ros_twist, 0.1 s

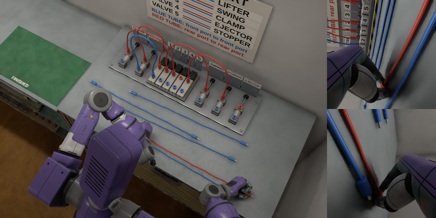R 442 -427 12, 7 -71 -70, 100 1 8, 0, tips 13 37 124, 15 60 127, 6 44 72, -10 40 64. L 450 133 12, 6 71 -70, -100 0 -8, 2, tips 12 -35 125, 15 -61 127, 6 -44 74, -10 -40 66. Base. Camera 16 -322 1482, 36 25 -90, 52 -86 -3

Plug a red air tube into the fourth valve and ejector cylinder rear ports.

right_twist: {linear: {x: 0.000, y: 0.000, z: 0.000}, angular: {x: 0.00, y: 0.00, z: 0.00}}
right_gripper: {position: 0.000}
right_thumb: {thumb_x: 0.000, thumb_y: 0.000, thumb_z: 0.000}
right_index: {index_x: 0.000, index_y: 0.000, index_z: 0.000}
right_middle: {middle_x: 0.000, middle_y: 0.001, middle_z: -0.016}
right_ring: {ring_x: 0.000, ring_y: 0.001, ring_z: -0.017}
left_twist: {linear: {x: 0.000, y: 0.000, z: 0.000}, angular: {x: 0.00, y: 0.00, z: 0.00}}
left_gripper: {position: 0.000}
left_thumb: {thumb_x: 0.010, thumb_y: -0.087, thumb_z: -0.039}
left_index: {index_x: 0.020, index_y: 0.089, index_z: -0.042}
left_middle: {middle_x: 0.000, middle_y: 0.001, middle_z: -0.021}
left_ring: {ring_x: 0.000, ring_y: 0.001, ring_z: -0.020}
cmd_vel: {linear: {x: 0.000, y: 0.000}, angular: {z: 0.00}}
